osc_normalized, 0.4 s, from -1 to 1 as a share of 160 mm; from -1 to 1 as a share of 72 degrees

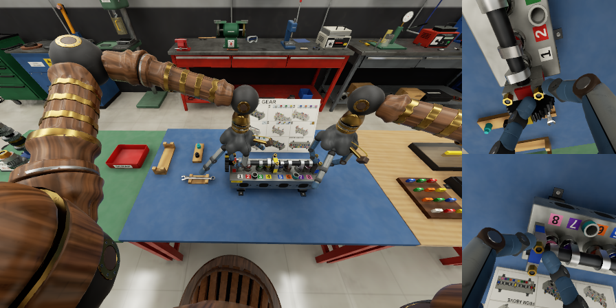R 582 -292 179, 0 0 -100, 38 92 0, 19, tips 0 -19 178, 146 0 157, 0 20 178, -143 0 160. L 522 70 178, -1 8 -100, -76 -64 -5, 18, tips 0 19 178, 147 0 157, 0 -19 178, -147 0 157. Base. Head 10 48. Camera 114 12 690, 65 12 -75, 18 -98 0

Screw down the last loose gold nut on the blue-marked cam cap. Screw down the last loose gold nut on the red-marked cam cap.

[0.000, -0.002, 0.000, 0.002, 0.001, 0.050, 0.91, 0.000, 0.032, 0.000, 0.000, 0.000, 0.000, 0.001, -0.038, 0.001, 0.000, 0.000, 0.000, 0.000, -0.003, 0.004, 0.003, -0.006, 0.061, 0.90, 0.000, -0.035, -0.001, 0.000, 0.000, 0.000, -0.003, 0.015, 0.001, 0.000, 0.000, 0.000, 0.000, 0.000, 0.000, 0.000, 0.000]
